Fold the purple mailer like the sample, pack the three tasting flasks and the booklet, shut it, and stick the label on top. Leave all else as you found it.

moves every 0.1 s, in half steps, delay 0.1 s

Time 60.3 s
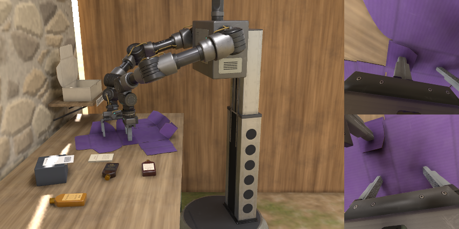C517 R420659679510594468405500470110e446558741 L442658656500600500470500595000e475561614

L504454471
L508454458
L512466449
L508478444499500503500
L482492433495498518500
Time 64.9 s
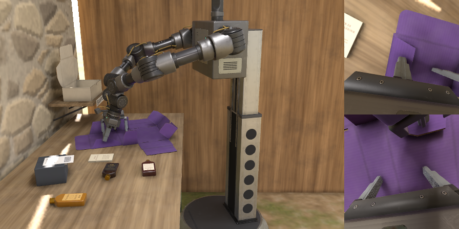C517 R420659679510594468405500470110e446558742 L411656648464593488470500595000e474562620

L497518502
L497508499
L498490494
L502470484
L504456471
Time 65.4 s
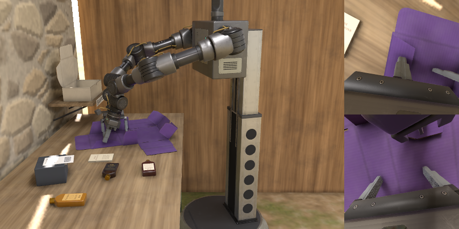C517 R420659679510594468405500470110e446558742 L411653647464593488470500595000e474561618

L508458458
L512472449
L512480446
L520468455
L524448467e508456447
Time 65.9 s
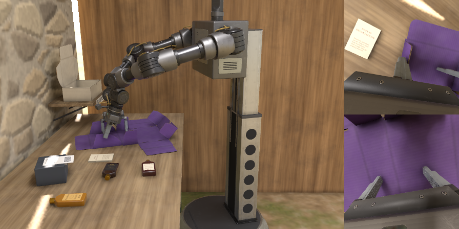C517 R420659679510594468405500470110e446558742 L416643636464593489470500595000e476554603

L517458482
hold
hold
hold
hold
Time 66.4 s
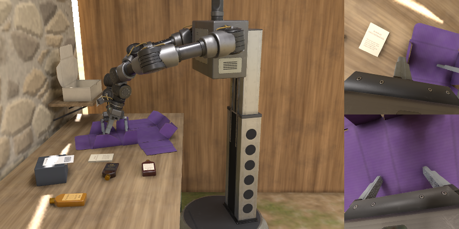C517 R420659679510594468405500470110e446558742 L418639634464593489470500595000e476549598

R502502499 L507500507512520511515
R510484501501500502494 L518496517522542522530
R550480507507500503500 L529492519527552530500
R595484513512500504488 L534488523528554532540
R624496523516500506500 L538486528528552532531
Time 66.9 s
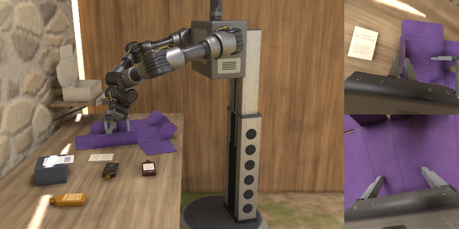C517 R433656680508596473405500470098e444555747 L423638638448583521508480598036e488552578

R626498526516500506494e495484511 L536484529528552532532
R625500525518500505500e498490494 L535486527528554532500
R617502520517500503500e502502482 L534486523527554533518
R591502514513500501500e503504476 L538486520527554533500
R557504510508500502500e503502479 L542484520528554532516
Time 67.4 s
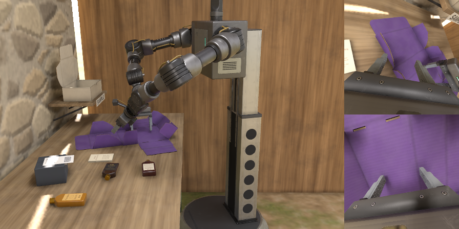C517 R459656686504599485405499470092e444553746 L432635645447562558552469580076e503560562

R525512505e504510485 L543484522528554532500
R509526503502500499497 L542486523528552532516
R498532501502500499497 L542492523527552530500
R498528501 L542496520526550528505
R500524500 L531510518519538521500
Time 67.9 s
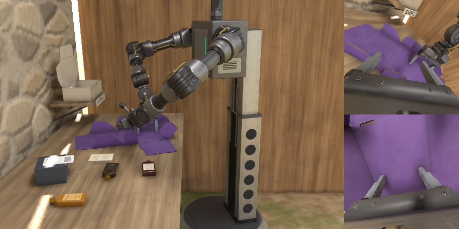C517 R462659686504599487404500470089e445556744 L442631650469532589588474540110e508567562

L517524515513524513500
L504522509
hold
hold
hold
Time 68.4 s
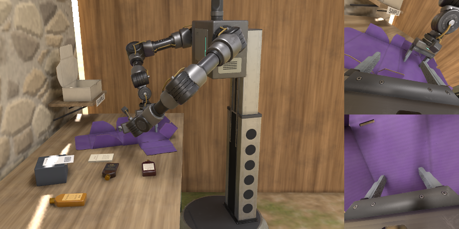C517 R462659686504599488404500470089e445556744 L445635652477525594593478529110e507572565

hold
L494502499
L494500499
hold
hold
hold
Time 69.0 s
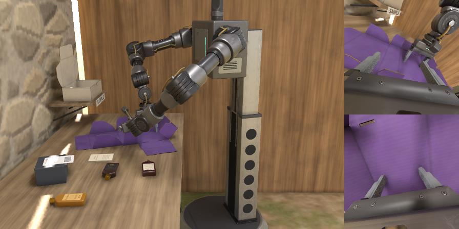C517 R462659686504599488404500470089e445556744 L445634652477526594593477529110e507572565

L498530501
L499556503
L499562503
L498542501
L509518503
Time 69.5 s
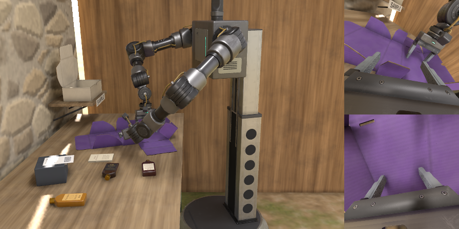C517 R462659686504599488404500470089e445556744 L446645653477525594593477529110e506579570

L519496507
L522480507
L526472509
L532472512
L539472515e510478476
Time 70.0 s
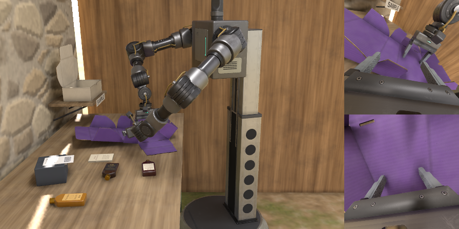C517 R462659686504599488404500470089e445556744 L451640654476526594593478530110e509575565

L547476517e513480477
L553482518e514484478
L556490518
L556500518
L553508518
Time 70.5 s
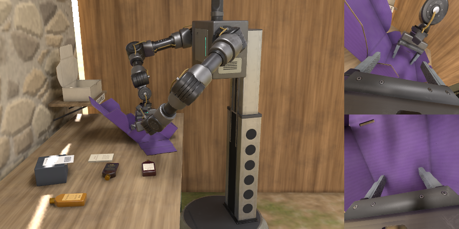C517 R462659686504599488404500470089e445556744 L463635659476525594593479530110e513572560

L550514517
L544518516
L539520512
L530520509
L523520506
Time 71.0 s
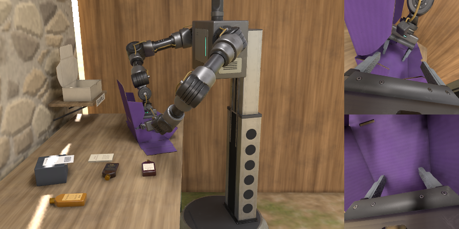C517 R462659686504599488404500470089e445556744 L473637662476525594593479529110e517574559

L512520504501500497500
L506520501500500500500
L500520500498500501500
L496520498497500499488
L491520497
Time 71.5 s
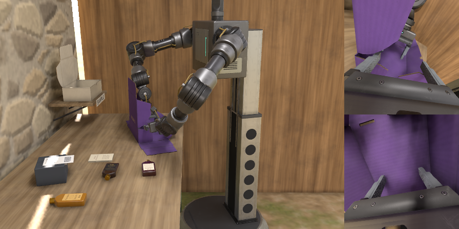C517 R462659686504599488404500470089e445556744 L475639663475525594594484530102e518576559

L485518496500500493475
L488520496
L492518498500502493486
L486520497498502497500
L490520499499502498487
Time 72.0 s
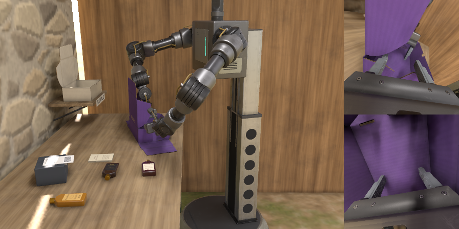C517 R462659686504599488404500470089e445556744 L471640662475525594594484530064e516576560

L484522498495500503500
L490522499496500508489
L486524500492500517500
L491524501491500523500
L492526498491500516500
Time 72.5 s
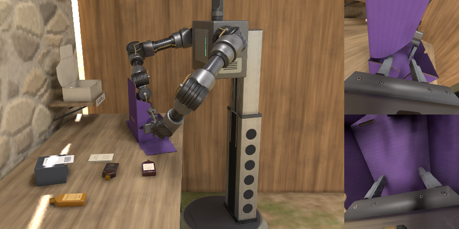C517 R462659686504599488404500470089e445556744 L468641662471524593595501530046e516578562

L498528497
hold
hold
hold
L496528493493500507497
L493530493489500519494
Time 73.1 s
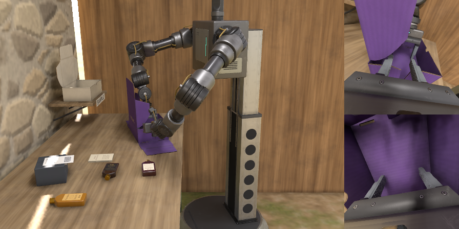C517 R462659686504599488404500470089e445556744 L467641662470524592595508529042e515578562

L493530493488498525500e497508507
R498516501497500499497 L493526493490498524500
R494474502 L494526492490498514500
R489426502500500500492
R483386499 L498526494
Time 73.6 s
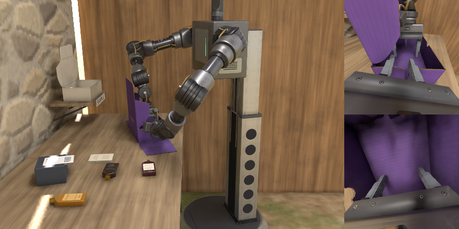C517 R461653687504599487404500470081e444551745 L466642662466523591593524529038e515578562

R484378501501500502496
R484376501501500502500
R484378501504500502495e499394503
R482380502506500506500
R482378502507500507495
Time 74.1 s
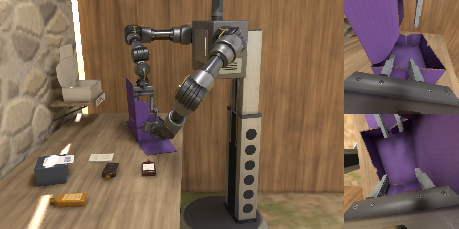C517 R458618688500599489405496471067e442525748 L466642662466523591593524529038e515578562

R485378503509500506500
R485380503509500506495
R482380502508500509500
R474386501508500509500e534400497
R446410491506500506500e537408490
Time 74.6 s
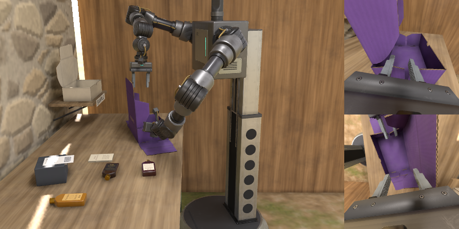C517 R453587689492600496405491470062e448500748 L466642662466523591593524529038e515578562

R421448479504500502500e527444479
R420514477503500501500
R440570482503500501497
R466590492
R485574496498500501497
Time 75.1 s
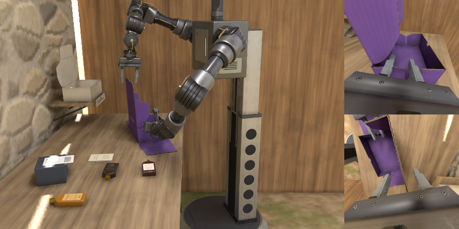C517 R440593685491600498405491470060e449500742 L466642662466523591593524529038e515578563

R496544498
R497520499500500500500
hold
hold
hold
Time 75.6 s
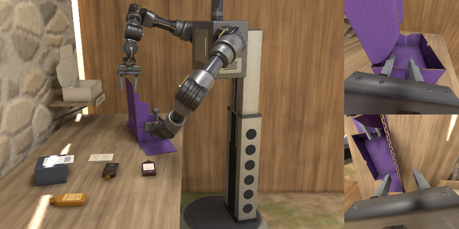C517 R440598685491600498405491470059e448504742 L466642662466523591593524529038e515578563

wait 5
R494502499
hold
hold
R496502498
hold
R498502497498500501497
R499502496498500504500
R484504491501500494500
R453510483509500474500
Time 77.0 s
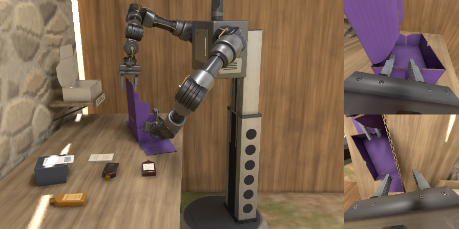C517 R439598684491600497405491470056e448504742 L466642662466523591593524529038e515578563

R442512481510500472497
R452512482502500489500
R465512487497500509497
R466514492493500519500
R457522490492500524497
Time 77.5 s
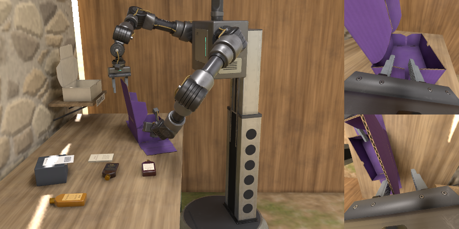C517 R429601681497600499405496470050e448508736 L466642662465523591593524529038e515578563

R448532484491500530500
R444540482491500533497
R447546482490500531500
R451560485491500526497
R456576484493500522500
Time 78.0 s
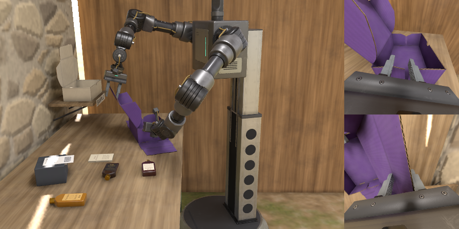C517 R416608677471595491409470472041e446513736 L466642662465524591593524529037e515578563

R457586486497500514497
R459590486499500503500 L501520497498500497500
R466590489502500492497
R474592491503500486500
R484588494505500482497
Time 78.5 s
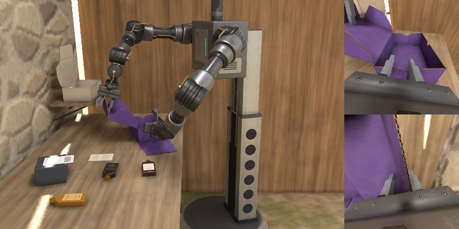C517 R406631674473596491408471472033e446530729 L466642661466524591593524529038e515579563

R492582496507498478500
R498542497506498484500
R502484499503500493500
R508432502498500501507
R519408507
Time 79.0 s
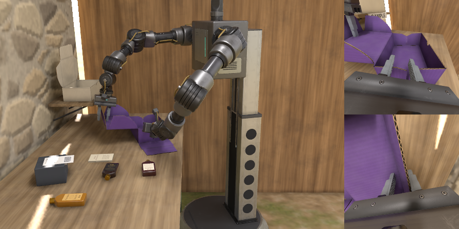C517 R406631674481598494407480471033e447534724 L466642661466523591593524529038e515579563

R526408509500500500512
R526420507502500496500
R525428505501500494505
R524432508503500493500
R522432507
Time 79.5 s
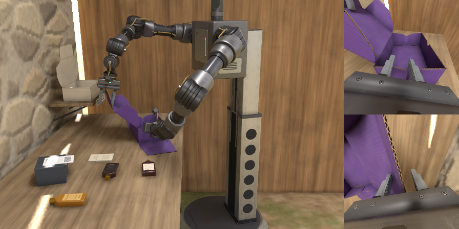C517 R413609676483598495406482470050e447517731 L466642662466524591593524529038e515579563

R518430505501500494500
R514430503501500494500
R512432504503500493500
R511448502
R503474501
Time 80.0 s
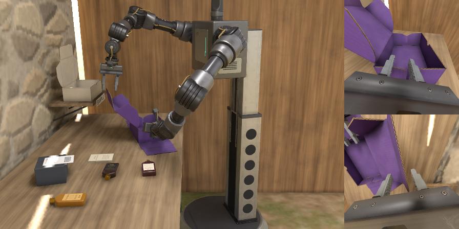C517 R417593677486599496406486470050e449505734 L466642662466524591593524529038e515579563

hold
hold
hold
R508502552499522496493
R519502603498546494486
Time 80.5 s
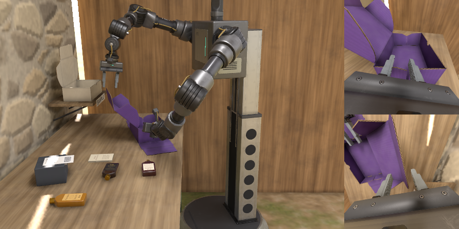C517 R418593680487599497404487475050e448505737 L466642661466523591593524529038e515579563

R524508633497560495500
R527518634497560495491
R528536628497560492500
R528554614497560492493
R529574604498560494500
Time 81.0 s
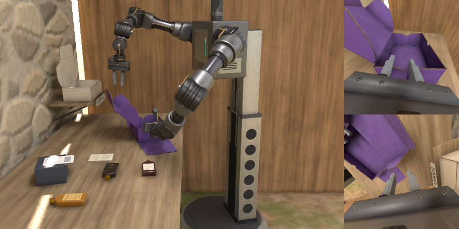C517 R426600715491600499406492532023e445509768 L466642662466524591593524529038e515579563

R529588596498560494493
R528592592498558494500e506558578
R528594589498558494494 L502520496
R530594588497556495500
R530596588497558495497
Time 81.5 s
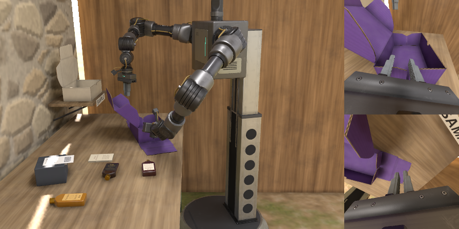C517 R433624739496600500433497574005e447525789 L466642661466524591593524529038e515579563

R528596589497556495500
R528598585498554494495
R523604574499548496500
R517608558498538497500e524562537
R510594532499522498500e513554513
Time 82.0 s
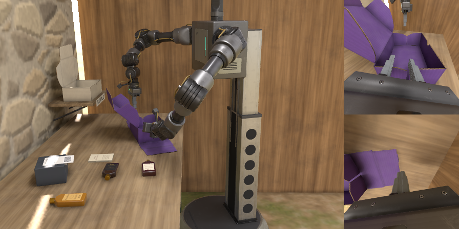C517 R439647756500600499467501594000e454543804 L466642661466524591593524529038e515579563

R503568512
R499536498
R498514497
hold
hold
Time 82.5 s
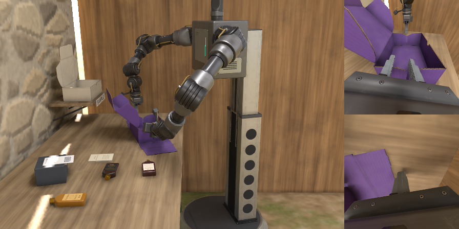C517 R440657758500600499470501595000e455549804 L466642661465524591593524529038e515578563

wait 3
R500500500
hold
hold
R497500499
hold
hold
R504512488 L502520496498500494505
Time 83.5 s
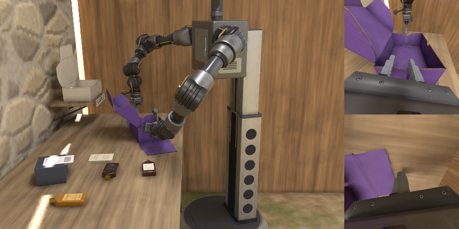C517 R440656758500600499470501595000e455549804 L466642661465524591593524529038e515578563

R510524479502500499500 L502518496499500491509
R508524483 L502516496499500491500
R501516490 L505520497498500489500
R502510489 L505520497499500491500
R505504482
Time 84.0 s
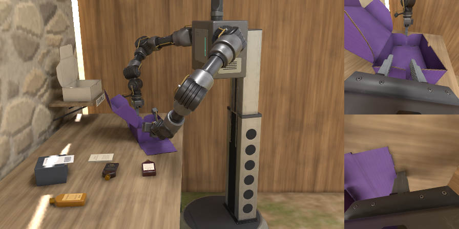C517 R442660755500600500471500596000e454552801 L466642661466524591593521529046e515578562

R504494481
R502482484496500498500
R502466482481500493500
R505458482463500488500
R507452474452500486500
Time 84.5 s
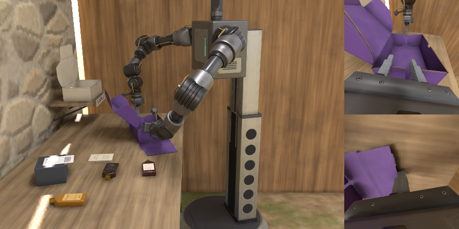C517 R443655752504599489471512595000e456549806 L466642661467524591594520529046e515578563

R507452467449500486500
R509462453453500488500
R514478445459500489510
R516494441466500489500e510518508
R512502446470500491532e504522499
